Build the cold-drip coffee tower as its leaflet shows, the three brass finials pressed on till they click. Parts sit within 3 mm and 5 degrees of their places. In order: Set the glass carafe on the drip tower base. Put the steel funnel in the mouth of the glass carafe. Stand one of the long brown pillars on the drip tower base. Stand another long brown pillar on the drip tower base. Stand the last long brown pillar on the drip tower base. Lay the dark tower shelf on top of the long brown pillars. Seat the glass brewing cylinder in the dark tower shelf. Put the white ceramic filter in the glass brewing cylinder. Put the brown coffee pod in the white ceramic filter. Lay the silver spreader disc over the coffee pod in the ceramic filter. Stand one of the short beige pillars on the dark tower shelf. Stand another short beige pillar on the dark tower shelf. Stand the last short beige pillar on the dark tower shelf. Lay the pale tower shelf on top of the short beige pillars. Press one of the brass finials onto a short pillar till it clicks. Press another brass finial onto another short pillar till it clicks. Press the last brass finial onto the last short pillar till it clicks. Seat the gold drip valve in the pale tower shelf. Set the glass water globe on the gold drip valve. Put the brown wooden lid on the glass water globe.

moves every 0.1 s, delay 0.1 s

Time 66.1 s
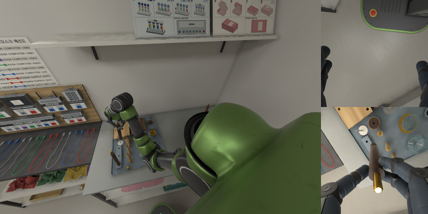C541 R439628359487599511597515480011t500486645i512515647m488513646e495647314 L455718195491599509572512432126t500575645i512426647m488426647e506629147 E453541

R560490542505512503500
R560494543505512501500
R560494543504512501500
R561494542504512500500
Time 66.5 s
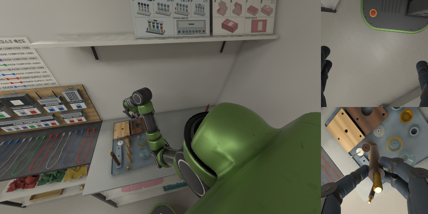C541 R463626374487597519592519467011t500486645i512515647m488513646e508648319 L457719195491599509572513431126t500575645i512426647m488426647e507630146 E453541

R561494542503512499500
R561494541502512498500
R561494541502512498500
R562494538501512498500
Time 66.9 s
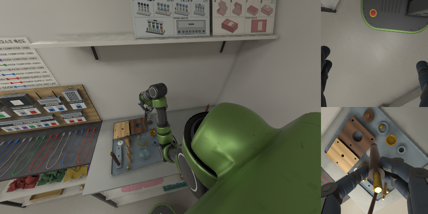C541 R485624389491597523587519454011t500486645i512515647m488513646e518647325 L457718195491599509572513431126t500575645i512426647m488426647e507630146 E453541

R563494536501513498500
R565494533501513498500
R567494531501512498500
R568493528500512498500
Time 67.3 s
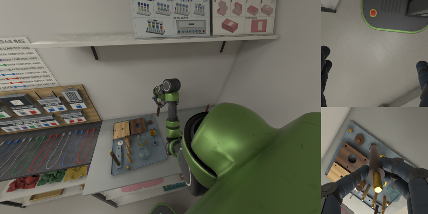C541 R508622402496597525579518441011t500486645i512515647m488513646e528644331 L457718195491599509572513431126t500575645i512426647m488426647e507630146 E453541

R569493525499512498500
R570493522499512498500
R570493519499512498500
R571493516499512498500
